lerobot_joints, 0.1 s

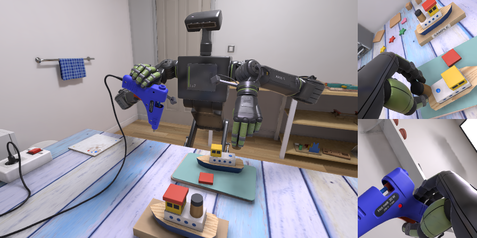R joints 56 32 -56 111 -27 -43 42, 616 -60 275, 98 -1 -22, 19 55 81, 40, tips 16 11 125, 21 65 125, 5 67 126, -13 69 122, -27 63 109. L joints 76 50 -65 108 53 -85 57, 538 223 119, 1 0 -100, -100 -8 -1, 18, tips 15 -28 125, 24 -61 126, 7 -62 126, -11 -43 56, -22 -42 51. Torso joints 285. Base. Camera 1061 222 370, -88 -32 -34, -34 94 0
{"right_j1.pos": 56.4, "right_j2.pos": 31.5, "right_j3.pos": -55.9, "right_j4.pos": 110.8, "right_j5.pos": -26.5, "right_j6.pos": -43.4, "right_j7.pos": 41.8, "right_grip.pos": 42, "right_thumb_x.pos": 16.4, "right_thumb_y.pos": 10.8, "right_thumb_z.pos": 124.5, "right_index_x.pos": 21.1, "right_index_y.pos": 64.6, "right_index_z.pos": 125.0, "right_middle_x.pos": 4.5, "right_middle_y.pos": 67.0, "right_middle_z.pos": 125.6, "right_ring_x.pos": -12.6, "right_ring_y.pos": 68.9, "right_ring_z.pos": 122.3, "right_little_x.pos": -27.1, "right_little_y.pos": 62.6, "right_little_z.pos": 109.1, "left_j1.pos": 75.6, "left_j2.pos": 50.2, "left_j3.pos": -65.3, "left_j4.pos": 108.2, "left_j5.pos": 53.4, "left_j6.pos": -85.3, "left_j7.pos": 56.6, "left_grip.pos": 19, "left_thumb_x.pos": 15.5, "left_thumb_y.pos": -28.2, "left_thumb_z.pos": 124.5, "left_index_x.pos": 24.5, "left_index_y.pos": -60.8, "left_index_z.pos": 125.9, "left_middle_x.pos": 6.6, "left_middle_y.pos": -61.6, "left_middle_z.pos": 125.7, "left_ring_x.pos": -10.5, "left_ring_y.pos": -43.1, "left_ring_z.pos": 56.1, "left_little_x.pos": -22.0, "left_little_y.pos": -42.0, "left_little_z.pos": 51.0, "t1.pos": 285.5, "forward.pos": 0.0, "left.pos": 0.0, "turn_left.pos": 0.0}

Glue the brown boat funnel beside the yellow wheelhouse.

{"right_j1.pos": 53.0, "right_j2.pos": 36.3, "right_j3.pos": -52.2, "right_j4.pos": 112.2, "right_j5.pos": -30.6, "right_j6.pos": -40.5, "right_j7.pos": 44.4, "right_grip.pos": 26, "right_thumb_x.pos": 15.4, "right_thumb_y.pos": 22.6, "right_thumb_z.pos": 123.4, "right_index_x.pos": 20.8, "right_index_y.pos": 61.4, "right_index_z.pos": 123.8, "right_middle_x.pos": 4.5, "right_middle_y.pos": 64.7, "right_middle_z.pos": 124.8, "right_ring_x.pos": -13.1, "right_ring_y.pos": 66.3, "right_ring_z.pos": 122.1, "right_little_x.pos": -27.0, "right_little_y.pos": 62.4, "right_little_z.pos": 109.1, "left_j1.pos": 74.1, "left_j2.pos": 47.9, "left_j3.pos": -66.6, "left_j4.pos": 108.2, "left_j5.pos": 50.2, "left_j6.pos": -86.0, "left_j7.pos": 60.6, "left_grip.pos": 3, "left_thumb_x.pos": 16.9, "left_thumb_y.pos": -40.3, "left_thumb_z.pos": 121.5, "left_index_x.pos": 23.1, "left_index_y.pos": -54.9, "left_index_z.pos": 124.4, "left_middle_x.pos": 6.3, "left_middle_y.pos": -55.8, "left_middle_z.pos": 123.5, "left_ring_x.pos": -10.7, "left_ring_y.pos": -43.3, "left_ring_z.pos": 56.0, "left_little_x.pos": -21.6, "left_little_y.pos": -42.0, "left_little_z.pos": 50.9, "t1.pos": 285.4, "forward.pos": -0.1, "left.pos": 0.2, "turn_left.pos": 0.0}
